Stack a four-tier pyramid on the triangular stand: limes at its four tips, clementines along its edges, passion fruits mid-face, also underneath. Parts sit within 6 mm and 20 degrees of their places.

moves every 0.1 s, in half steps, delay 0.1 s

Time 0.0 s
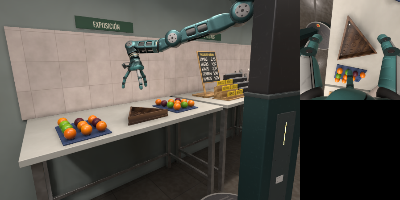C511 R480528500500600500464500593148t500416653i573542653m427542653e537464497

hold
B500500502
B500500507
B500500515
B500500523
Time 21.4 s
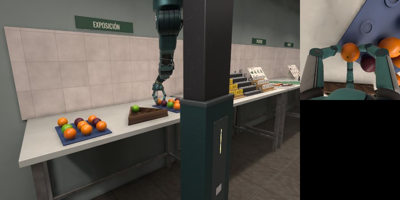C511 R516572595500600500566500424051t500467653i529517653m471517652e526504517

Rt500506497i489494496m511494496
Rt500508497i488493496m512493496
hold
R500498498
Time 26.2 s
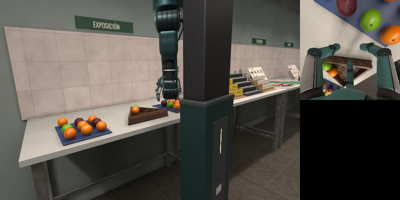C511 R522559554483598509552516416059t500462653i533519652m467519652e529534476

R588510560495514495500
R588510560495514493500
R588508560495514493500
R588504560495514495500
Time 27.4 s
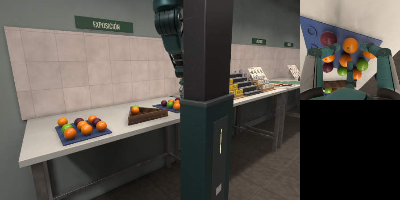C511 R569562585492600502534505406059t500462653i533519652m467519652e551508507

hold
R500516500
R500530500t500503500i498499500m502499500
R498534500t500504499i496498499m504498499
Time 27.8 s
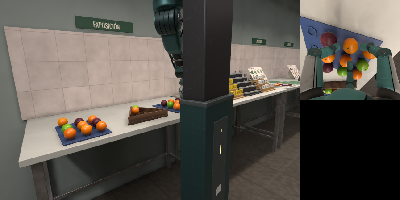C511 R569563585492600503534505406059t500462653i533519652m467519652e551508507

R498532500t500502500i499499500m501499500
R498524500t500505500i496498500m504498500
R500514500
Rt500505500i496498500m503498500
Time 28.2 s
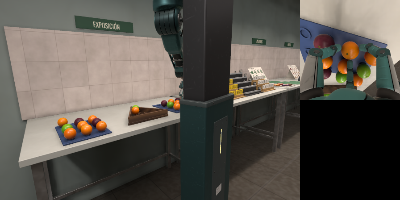C511 R569570585492600502534505406053t500466652i530518652m470517652e551508507

R500502500t500499500i501500500m504498500
Rt500503499i497498499m503498499
Rt500507498i492496498m507496498
Rt500510497i489493496m510494496
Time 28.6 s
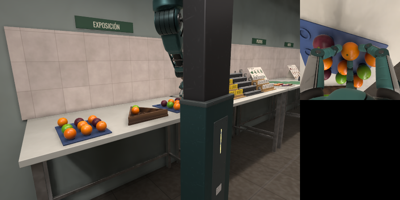C511 R569571585492600503534505406048t500468652i529517652m472516652e551508508

hold
R500498500
R500486498
R496470497
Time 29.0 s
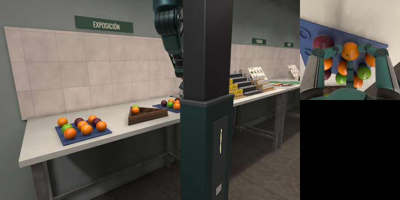C511 R569571585492600502534505406045t500470652i527516652m473516652e551508508

R480446488500498500500
R461430477502496500500
R441434461502494502500
R423446449502492504500
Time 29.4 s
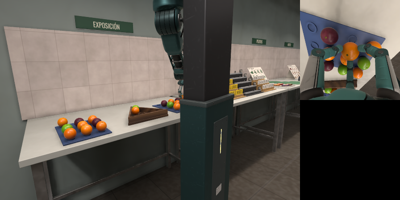C511 R565560583493600503535506407045t500470652i527516652m473516652e549513504

R414458444504490503500
R412468440504490503500
R412476440502490504500
R410480441502490504500
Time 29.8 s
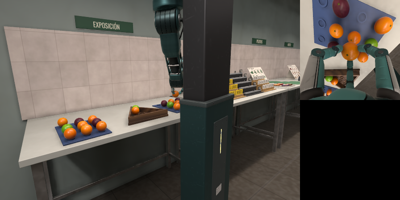C511 R547550571490599507541510409045t500470652i527516652m473516652e540523495

R408482439502490504500
R408486437504490503500
R410490437505488505500
R410492439503488506500
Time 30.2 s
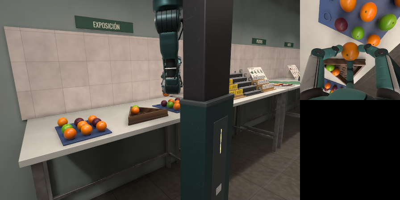C511 R528546557488599509547514413045t500470652i527516652m473516652e531530484

R410498439502490504500
R412506438504490503500
R412516438504490503500
R414526440504490503500
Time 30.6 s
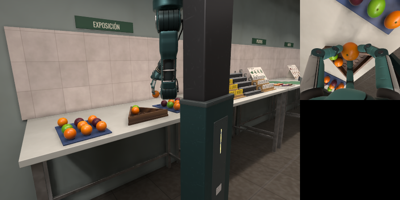C511 R508546544485598512554518418045t500470652i527516652m473516652e524535472

R423544447502490504500
R432562458502492504500
R450570474
R470566488
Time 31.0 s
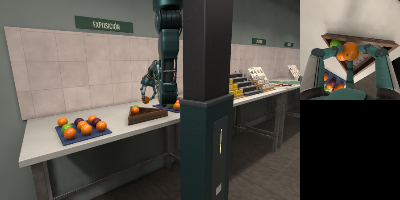C511 R490555532482597513559521422045t500470652i527516652m473515652e522538456

R485552496
R492534501
R496522502
R498514502t500506498i493496498m507496498
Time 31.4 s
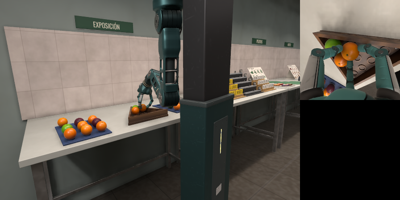C511 R486567531482597513559522422045t500470652i527516652m473515652e523539450

R498506500t500502499i498498499m502499499
Rt500499500i501500500m499500500
Rt500499500i501501500m499501500
Rt500498500i501501500m499501500
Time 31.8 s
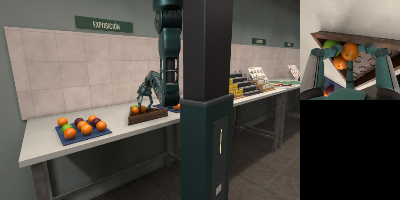C511 R486569531481597513559522422047t500469652i528516652m472516652e523539450

Rt500499500
hold
Ri499500500
hold
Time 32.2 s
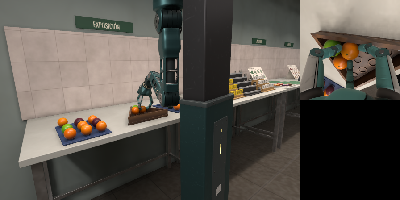C511 R486569531481597513559522422050t500468652i529517652m471517652e523539450

hold
R504488501
R513474504500498500500t500497500i502501500m499501500
R532464516500496500500t500493500i505503500m495503500
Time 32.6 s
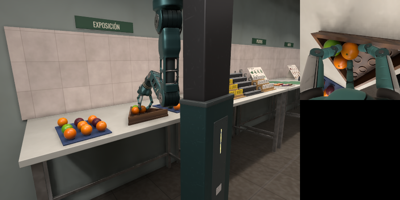C511 R486568531481597513559522422049t500467652i529516652m471517652e523539450

R554462530500492496500
R572472545497486492500i504502500
R584484556495482491500
R588494562495480491500
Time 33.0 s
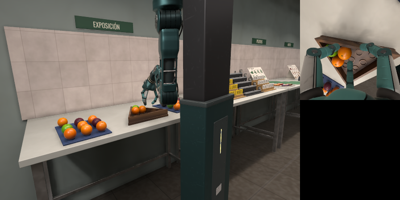C511 R497560537483598512564520426061t500461652i533519652m467519652e523538459

R588500560497480490500
R588504558497480490500
R586504558497480490500
R586504560497480488500
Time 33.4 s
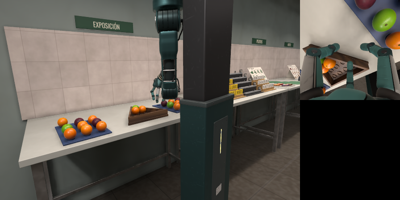C511 R516560550488599506576513436062t500461652i534520652m466520652e528534476

R588504560497480488500
R588502560497480490500
R586502558497480490500
R581502554497484490500
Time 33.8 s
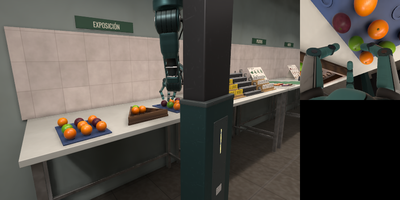C511 R536561563495600502586505449062t500461652i534520652m466520652e536525493

R572502547497488492500
R553506534500492496500
R533508520
R513506508
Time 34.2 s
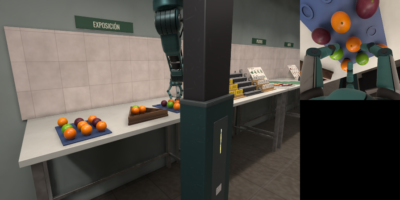C511 R551562574500600500591500458062t500461652i534520652m466520652e545513505

hold
R500500498
hold
R500502500
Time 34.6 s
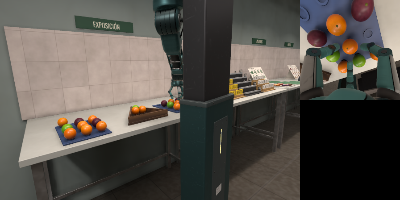C511 R553563575500600500591500458062t500461652i534520652m466520652e546512506

R500516500
R500532500t500502500i498499500m501499500
R500538500i497498500m503498500
R500536500t500506499i493496499m507496499
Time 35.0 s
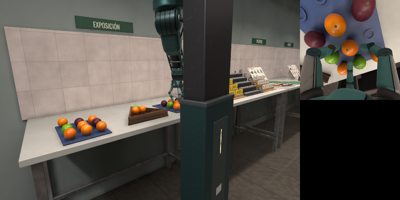C511 R553566575500600500591500458061t500461652i534520652m466519652e546512506

R500528500t500504500i497499500m503498500
R500516500t500504501i497498501m503498501
R500506500t500503501i501500501m498501501
Rt500501499i498499499m503499499
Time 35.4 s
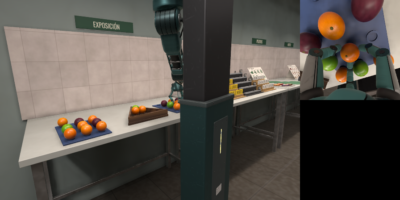C511 R553572575500600500591500458052t500466652i530517652m470517652e546512506

Rt500504498i493496498m508496498
Rt500508497i489494496m512493496
hold
Ri491495497m510494497
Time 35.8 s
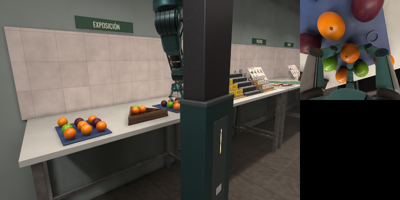C511 R553573575500600500591500458049t500467652i528516652m472516652e546513505

R498496500
R498486498
R496470497
R484448486502506502500
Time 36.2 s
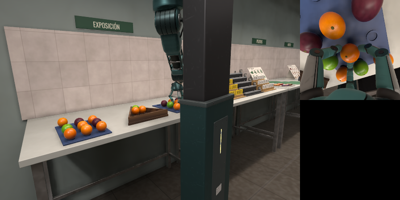C511 R553571574500600500591500458048t500467652i528516652m472516652e545513505

R470432473502512504500
R450438454503518506500
R434450438505524509500
R425466429507526509500
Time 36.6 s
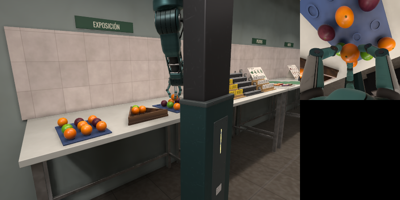C511 R545558567497600503586504448048t500467652i528516652m472516652e542520499

R424476427507526509500
R422486425505528511500
R424490425505528511500
R424494423507526509500
